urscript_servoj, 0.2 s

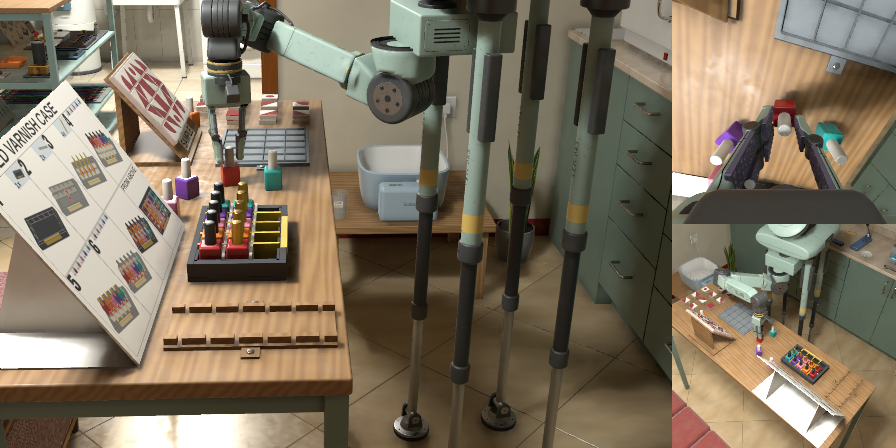R joints 46 105 -69 119 -67 100 -16, 597 110 68, 0 0 -100, -100 -6 0, 27. Torso joints 573. Base. Camera 737 1594 562, -21 -89 -40, -97 23 1
servoj([0.8083, 1.8283, -1.2066, 2.0716, -1.1630, 1.7487, -0.2798])
rq_move(198)
set_torso([0.573])
set_base([0.000, 0.000, 0.0000])

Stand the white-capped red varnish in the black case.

rq_move(240)
